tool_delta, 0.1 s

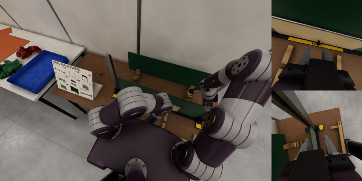R 465 645 260, 42 89 -17, -37 0 -93, 52. L 155 863 334, 26 68 69, 94 -4 -33, 40. Base. Camera 1689, 0 86 50, 100 0 0

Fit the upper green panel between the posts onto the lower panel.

R500500500500500500500 L520473463505487482500 B500500500
